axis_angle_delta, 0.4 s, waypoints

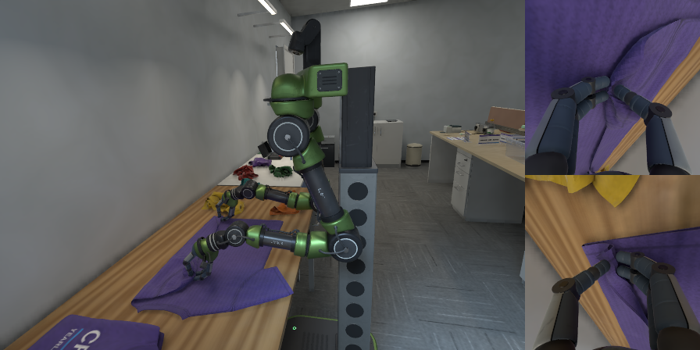R 528 -237 808, 50 -1 -86, -85 21 -49, 8, tips 0 -12 144, 12 14 145, -12 13 146. L 437 254 810, 50 0 -86, 83 27 48, 6, tips 0 11 144, 12 -12 146, -12 -12 146. Base. Camera -55 1064 1411, 25 -93 -27, -97 -24 -6

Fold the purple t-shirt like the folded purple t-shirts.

right position: -0.4 0.0 0.3; rotation: 0.82 0.04 0.58 0.9; gripper: 3.8; thumb: 0.0 -1.6 0.1; index: 0.0 1.3 0.1; middle: 0.0 1.4 0.1
left position: -0.4 0.0 0.4; gripper: 3.7; thumb: 0.0 1.8 0.1; index: 0.0 -1.4 0.1; middle: 0.0 -1.5 0.1
base: 0.0 0.0 0.0
